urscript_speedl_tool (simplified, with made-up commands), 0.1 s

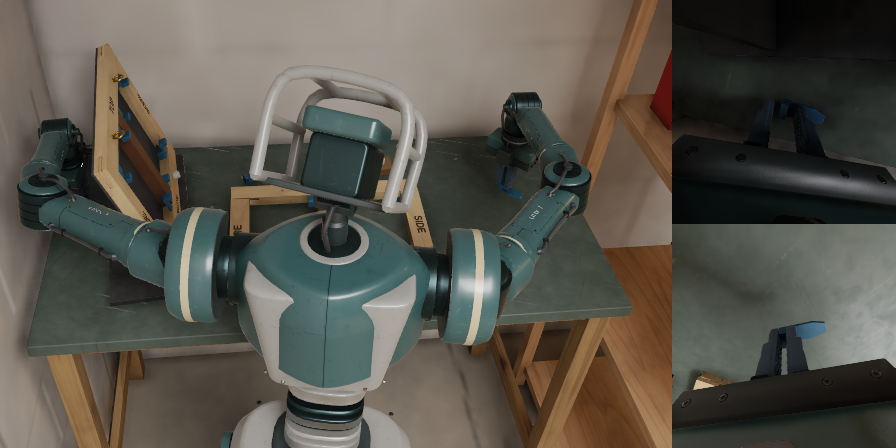R 433 1077 1344, 0 100 0, 76 0 -64, 8. L -540 1126 1320, 0 97 24, 0 24 -97, 26. Base. Camera 1149, 3 67 74, 100 -4 0

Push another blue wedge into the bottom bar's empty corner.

right: speedl(in_tool([0.000, 0.000, 0.000, 0.00, 0.00, 0.00]), a=5)
right: rq_move(255)
left: speedl(in_tool([0.002, 0.048, 0.005, -0.31, 0.07, -0.01]), a=5)
left: rq_move(195)
set_base([0.000, 0.000, 0.00])
